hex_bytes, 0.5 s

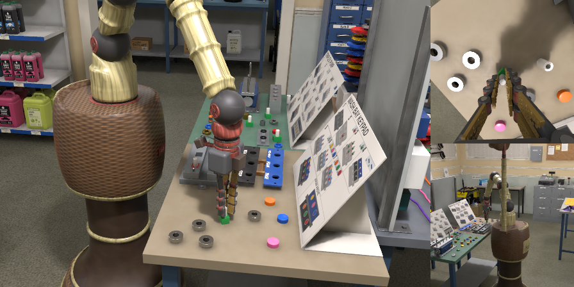R 37 634 935, 0 100 0, 55 0 83, 13. Base. Camera 1498, 1 43 90, 100 -2 0

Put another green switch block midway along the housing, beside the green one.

800800800800800800FF6800800800
